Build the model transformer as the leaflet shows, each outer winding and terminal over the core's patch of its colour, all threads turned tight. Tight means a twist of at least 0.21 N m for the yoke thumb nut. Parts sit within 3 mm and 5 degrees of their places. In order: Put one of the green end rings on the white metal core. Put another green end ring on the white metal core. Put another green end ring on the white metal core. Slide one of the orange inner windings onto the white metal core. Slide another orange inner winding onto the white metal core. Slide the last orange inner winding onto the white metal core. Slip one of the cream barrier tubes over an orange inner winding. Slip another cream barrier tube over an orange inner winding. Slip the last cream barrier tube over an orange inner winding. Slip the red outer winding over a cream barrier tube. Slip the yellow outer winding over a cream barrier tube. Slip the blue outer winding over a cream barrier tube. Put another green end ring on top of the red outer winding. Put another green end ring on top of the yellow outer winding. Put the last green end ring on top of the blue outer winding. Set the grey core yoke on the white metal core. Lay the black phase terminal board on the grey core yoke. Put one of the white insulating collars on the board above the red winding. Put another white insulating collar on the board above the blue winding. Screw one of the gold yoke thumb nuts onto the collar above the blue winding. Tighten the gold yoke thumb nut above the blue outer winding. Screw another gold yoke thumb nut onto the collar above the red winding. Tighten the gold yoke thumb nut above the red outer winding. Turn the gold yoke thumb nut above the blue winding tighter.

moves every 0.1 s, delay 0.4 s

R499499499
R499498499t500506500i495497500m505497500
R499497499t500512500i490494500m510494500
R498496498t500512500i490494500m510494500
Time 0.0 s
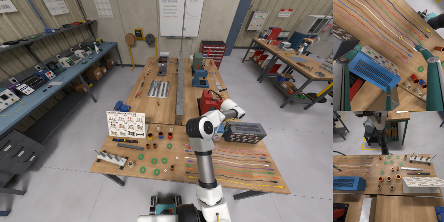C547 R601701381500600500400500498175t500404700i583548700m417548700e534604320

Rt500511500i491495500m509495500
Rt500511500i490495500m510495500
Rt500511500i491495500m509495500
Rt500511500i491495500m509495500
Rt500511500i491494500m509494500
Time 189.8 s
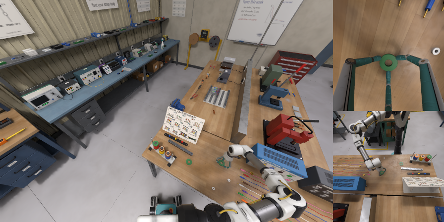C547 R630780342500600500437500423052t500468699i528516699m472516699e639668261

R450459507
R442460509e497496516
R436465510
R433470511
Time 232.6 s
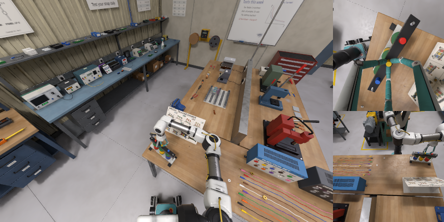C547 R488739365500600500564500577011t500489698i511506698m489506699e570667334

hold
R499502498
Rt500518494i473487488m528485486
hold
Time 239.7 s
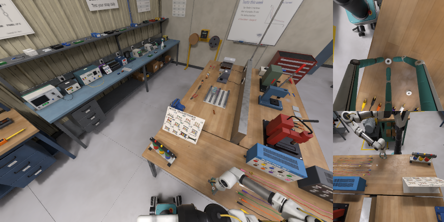C547 R596778291500600500564500577032t500478700i520511700m481511700e642655234

hold
Rt500506500i495497500m505497500
Rt500511500i490495500m509495500
Rt500504498i494497498m506497498
Rt500507498i490494497m510494497
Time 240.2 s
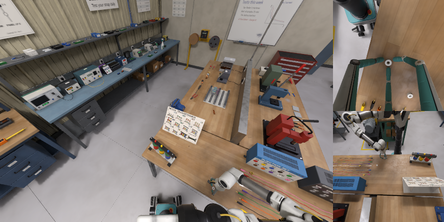C547 R596781291500600500564500577032t500478700i519511700m481511700e642656236

Rt500506498
Ri492496498m507496498
Ri493496498
hold
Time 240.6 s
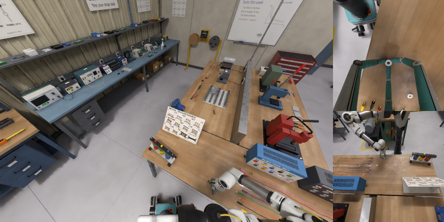C547 R596781291500600500564500577019t500484699i514508699m486508699e642656235

hold
R498497499m507495497
R497494500
R493486503
R488478508
R478469515
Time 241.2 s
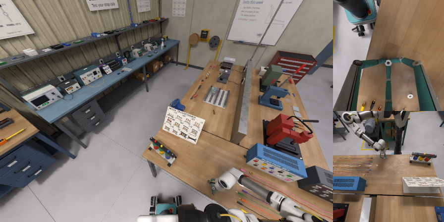C547 R596781291500600500564500577017t500485699i513507699m487508699e642656236

R468462521
R459459528
R453459532
R450462536
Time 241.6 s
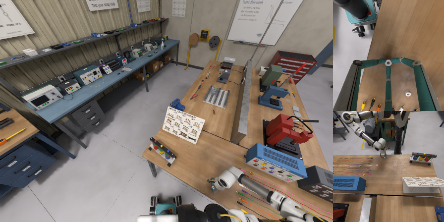C547 R594777292501600500564499577017t500485699i513507699m487507699e642656235

R447466537
R446469538i493495497m506495498
R444472539e485514571
R443473539
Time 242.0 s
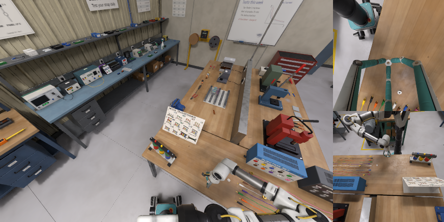C547 R582765301500600500564500577017t500485699i513507699m487507699e642659243

R443474539
R443475539
R443475539
R442475539
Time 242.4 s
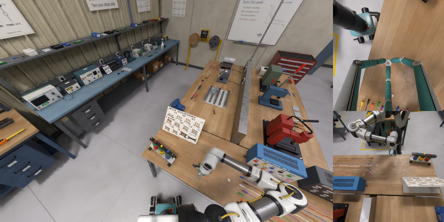C547 R565755313500600500564500577017t500485699i513507699m487507699e639665265

R442474539i494495498
R442474539e457495556
R443475539
R443476539
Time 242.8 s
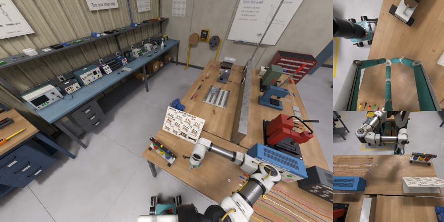C547 R548748326501600500564500577017t500485699i513507699m487507699e630668288

R442477539
R442480539
R441485540
R441489540
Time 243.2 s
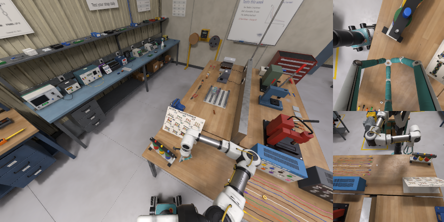C547 R531740338501600500564500577017t500485699i513507699m487507699e616667308

R440493541
R440495541501500501500
R440496541
R440496541
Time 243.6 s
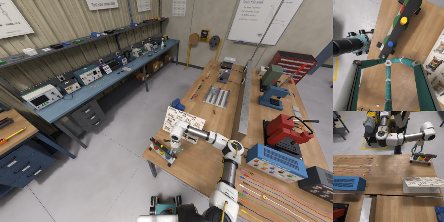C547 R513734351501600500564500577017t500485699i513507699m487507699e599665322

R440496541
R440497541
R442498540
R447499536
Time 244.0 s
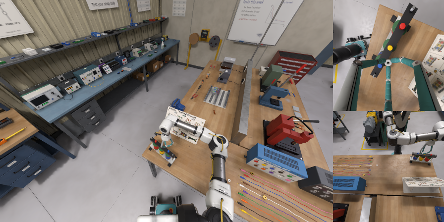C547 R493733366500600499564500577017t500485699i513507699m487507699e575664333

R455501531
R467503522
R479503514
R489502507
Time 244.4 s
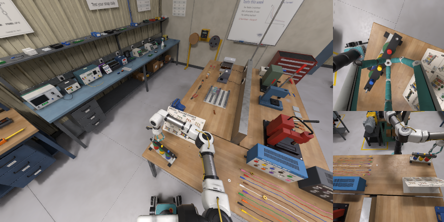C547 R475732379500600499564501577017t500485699i513507699m487507699e553663337

R495501502
hold
hold
hold
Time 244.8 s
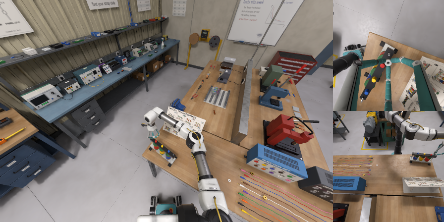C547 R468733385500600500564500577017t500485699i513507699m487507699e544663337

hold
hold
R499499498
hold
Rt500507498i494494498
R499499498
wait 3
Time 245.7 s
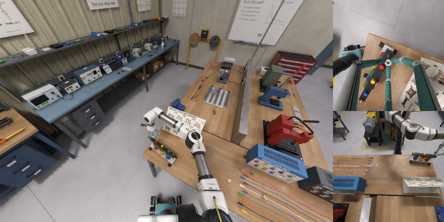C547 R467734385500600500564500577017t500485699i513507699m487507699e543663337

R497500499
R495501499
R493501500
R493501500
R493501500
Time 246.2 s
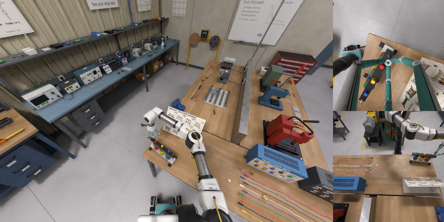C547 R467734385500600500564500577017t500485699i514506699m487507699e543663337

R493502500
R493502500
R494502499t500506498i493495497m506494498
R496504499
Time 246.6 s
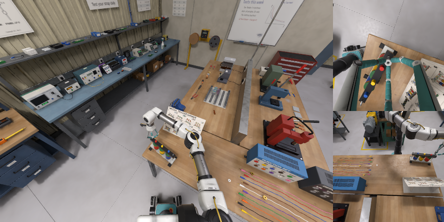C547 R465734386500600500564500577017t500485699i514506699m487507699e541663337

R498504499
R499504499
R499503499
hold
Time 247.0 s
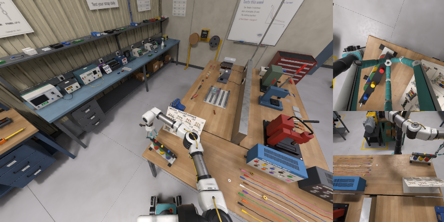C547 R464735386500600500564500577017t500485699i513506699m487507699e539663337

R499502499
R499504499
R499505499
R499506498
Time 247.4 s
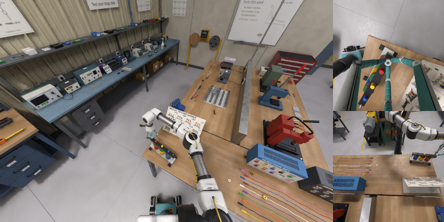C547 R464737386500600500564500577017t500484699i513506699m487506699e538664337

R499506498
R499506498
R499506499
R499506499
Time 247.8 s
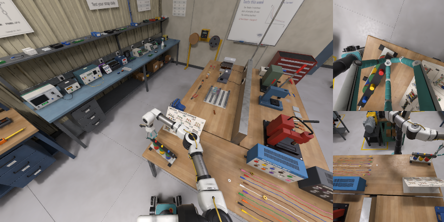C547 R464738386500600500564500577017t500484699i513506699m487506699e538665337

R499506499
R499506498
R499505498
hold
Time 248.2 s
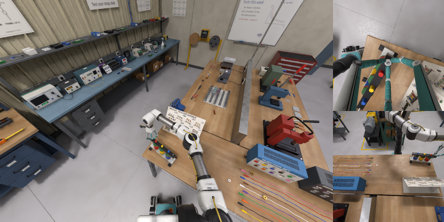C547 R464740386500600500564500577017t500484699i513506699m487506699e538666336

hold
R499499499
hold
hold
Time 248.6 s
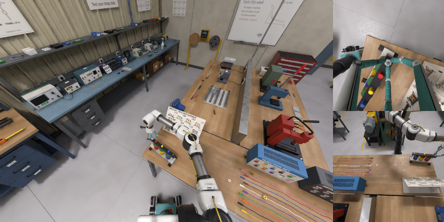C547 R464742386500600500564500577017t500484699i513506699m487506699e538667336

hold
hold
hold
Rt500504499i497497499m504497499
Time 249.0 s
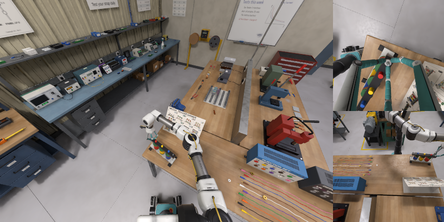C547 R464742386500600500564500577017t500484699i513506699m487506699e538667336

Rt500501500i499500500m501500500
Rt500499500i501500500m499500500
Rt500498500i501501500m498501500
Rt500498500i502501500m498501500
Rt500498500i502501500m497501500
Rt500497500i503502500m496502500
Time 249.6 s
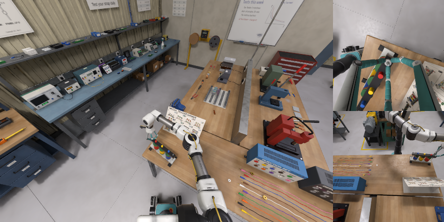C547 R464742386500600500564500577018t500484699i514507699m486507699e538667336

Rt500498500m496502500
Rm498501500
hold
R499497498t500499500i502501500m499501500
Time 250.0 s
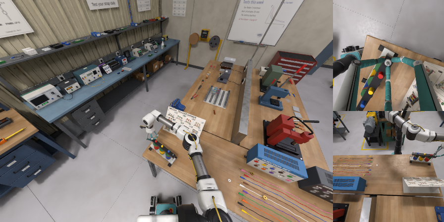C547 R464742386500600500564500577023t500481699i516508699m484508699e538667336

R500492498i502502500m499502500
R504486496t500499500
R512480492
R524478487
R538480481
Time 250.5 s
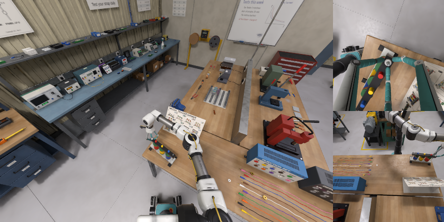C547 R464742386500600500564500577029t500479699i518510699m481509699e538667336

R549485476
R558492471
R562498469
R564502467
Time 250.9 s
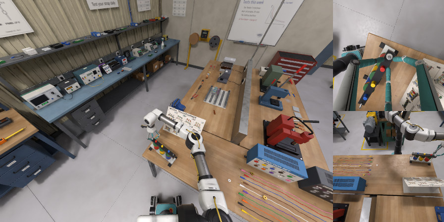C547 R468737384500600501564500577031t500478699i519511699m481511699e543665337

R565505467
R564507467
R564509468
R564511468
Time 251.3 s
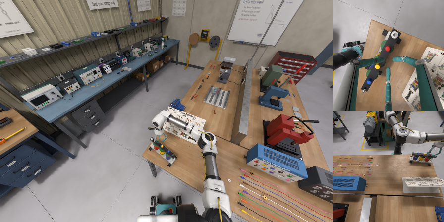C547 R488735374499600501564499577031t500478699i519511699m481511699e569664335

R564512468
R564512468
R563511468
R563512468
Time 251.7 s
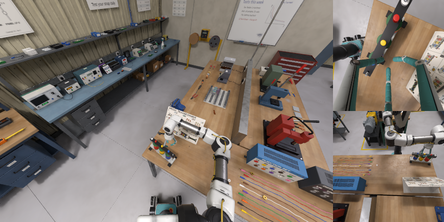C547 R506737366499600501564500577031t500478699i519511699m481511699e585666330

R563512468
R564512468
R564512468
R563513468
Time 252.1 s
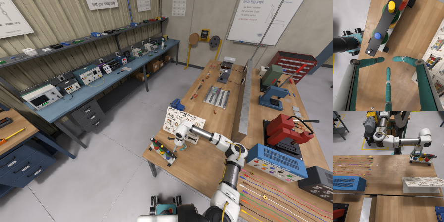C547 R526741356499600501564500577031t500478699i519511699m481511699e604667318

R563512468
R563512468
R563512468
R564512468
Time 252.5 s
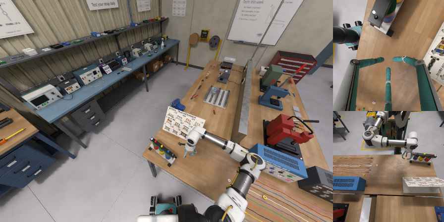C547 R546745347499600501564500577031t500478699i519511699m481511699e620668303

R564513468
R564512468
R564512468
R563512468
